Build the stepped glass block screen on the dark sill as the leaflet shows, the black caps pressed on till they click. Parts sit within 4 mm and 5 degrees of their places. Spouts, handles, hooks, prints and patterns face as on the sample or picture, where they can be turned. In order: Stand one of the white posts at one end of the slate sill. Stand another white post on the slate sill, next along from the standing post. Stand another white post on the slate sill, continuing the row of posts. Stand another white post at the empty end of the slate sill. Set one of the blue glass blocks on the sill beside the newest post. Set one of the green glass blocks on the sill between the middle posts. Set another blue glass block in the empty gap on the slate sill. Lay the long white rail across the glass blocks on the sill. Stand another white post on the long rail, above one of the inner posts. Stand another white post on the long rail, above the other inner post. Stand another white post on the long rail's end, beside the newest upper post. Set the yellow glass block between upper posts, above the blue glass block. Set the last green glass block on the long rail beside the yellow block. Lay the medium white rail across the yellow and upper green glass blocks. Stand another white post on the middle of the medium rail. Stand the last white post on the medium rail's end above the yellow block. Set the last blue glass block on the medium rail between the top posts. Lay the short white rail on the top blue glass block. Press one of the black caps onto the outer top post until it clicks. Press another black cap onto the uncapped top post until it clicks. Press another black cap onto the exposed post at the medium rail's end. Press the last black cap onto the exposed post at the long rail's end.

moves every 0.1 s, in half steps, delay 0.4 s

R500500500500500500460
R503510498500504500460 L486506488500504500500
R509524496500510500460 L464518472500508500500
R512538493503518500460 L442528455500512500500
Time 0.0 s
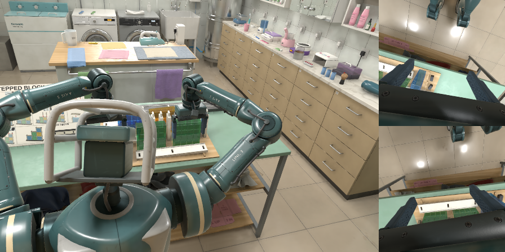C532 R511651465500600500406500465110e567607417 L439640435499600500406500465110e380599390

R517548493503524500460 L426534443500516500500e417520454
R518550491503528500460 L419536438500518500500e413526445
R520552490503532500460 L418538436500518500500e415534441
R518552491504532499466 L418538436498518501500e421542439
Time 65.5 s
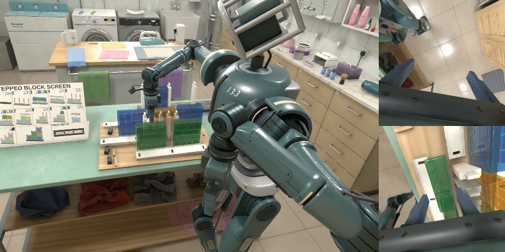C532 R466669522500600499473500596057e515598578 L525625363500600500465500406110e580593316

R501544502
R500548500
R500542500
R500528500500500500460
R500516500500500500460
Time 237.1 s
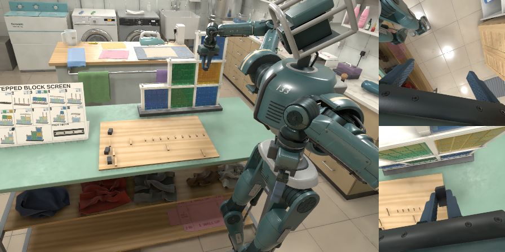C532 R532633607494599515594501535019e608568583 L567625376500600500465500406110e622593328

R527406537500504500500
R530406545500504500500
R536414553
R541426562502502499500
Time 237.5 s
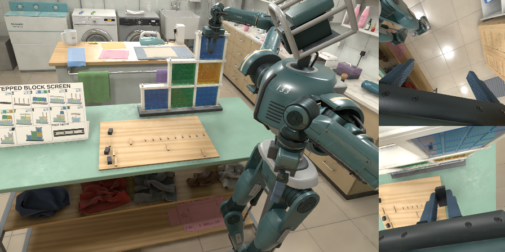C532 R537608615494599515595501532019e610564580 L567625375500600500465500406110e622593328

R547448574502502499500
R553468583
R556486586500504500500
R553498583
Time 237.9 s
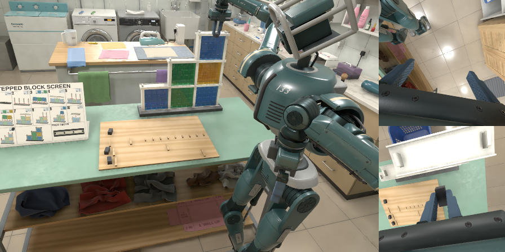C532 R544589626494599515595501530019e607558578 L567625375500600500465500406110e622593328

R542506564
R525510541
R513506521
hold
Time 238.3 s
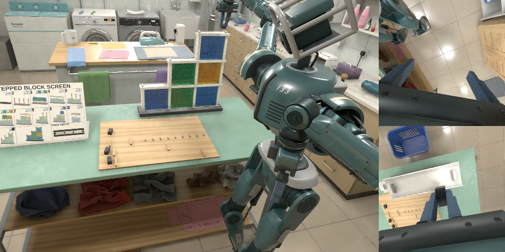C532 R554582641495599514596501529019e600557580 L567625376500600500465500406110e622593328

R500502500
hold
R498502501
R498510507
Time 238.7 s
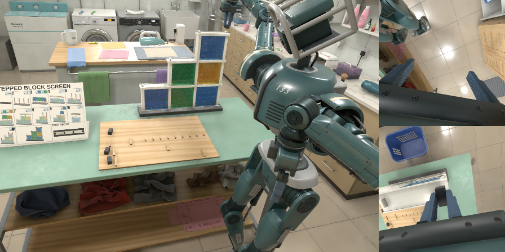C532 R560584651495599515596501528019e595558582 L567625376500600500465500406110e622593328

R497520510
R498522507
R500520503
R502518499
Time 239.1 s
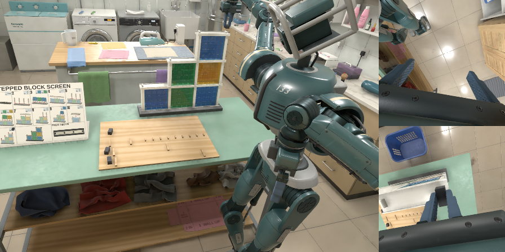C532 R560584652495599515596501528019e595559582 L567625376500600500465500406110e622593328

R502518499
R498526504
R496534508
R496540508
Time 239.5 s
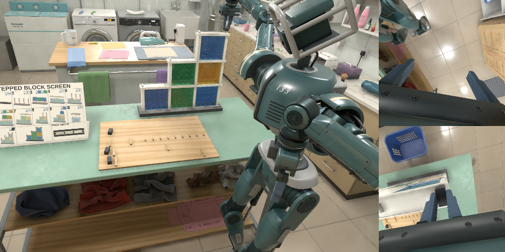C532 R559588652495599515596501528019e596560583 L567625375500600500465500406110e622593328

R494542509
R494536509
hold
R496518505
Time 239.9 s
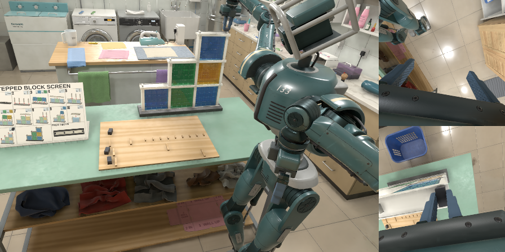C532 R560589652494599516596501528020e598561583 L567625375500600500465500406110e622593328

R496510505
R496508505
hold
hold
